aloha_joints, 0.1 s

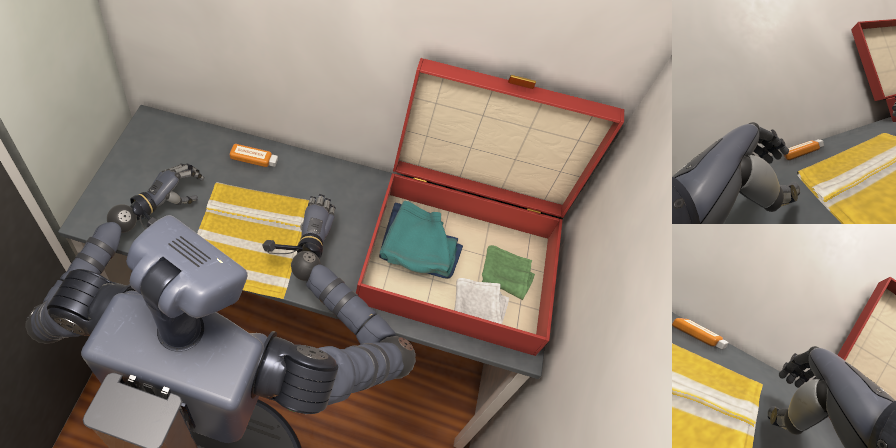R joints 39 31 -67 103 -27 -55 87, 618 -59 54, 64 19 -75, 76 1 65, 43, tips 15 18 125, 21 76 125, 4 76 126, -12 77 122, -27 79 110. L joints 0 34 -2 100 91 -21 -34, 582 268 58, 58 -53 -62, -73 0 -68, 43, tips 15 -18 124, 21 -76 125, 4 -76 125, -13 -77 122, -28 -79 109. Torso joints 654. Base. Camera -316 -332 1484, 54 12 -83, 31 -95 7
[-0.005, 0.595, -0.030, 1.744, 1.591, -0.371, -0.588, 0.45, 0.015, -0.018, 0.124, 0.021, -0.076, 0.125, 0.004, -0.076, 0.125, -0.013, -0.077, 0.122, -0.028, -0.079, 0.109, 0.683, 0.541, -1.173, 1.805, -0.464, -0.960, 1.520, 0.45, 0.015, 0.018, 0.125, 0.021, 0.076, 0.125, 0.004, 0.076, 0.126, -0.012, 0.077, 0.122, -0.027, 0.079, 0.110, 0.654, 0.000, 0.000, 0.000]

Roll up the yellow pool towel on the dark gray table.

[0.017, 0.620, -0.041, 1.824, 1.149, -0.415, -0.125, 0.45, 0.015, -0.018, 0.124, 0.021, -0.076, 0.125, 0.004, -0.076, 0.125, -0.013, -0.077, 0.122, -0.028, -0.079, 0.109, 0.743, 0.556, -1.172, 1.828, -0.306, -0.988, 1.441, 0.45, 0.015, 0.018, 0.125, 0.021, 0.076, 0.125, 0.004, 0.076, 0.126, -0.012, 0.077, 0.122, -0.027, 0.079, 0.110, 0.653, 0.000, 0.000, 0.001]
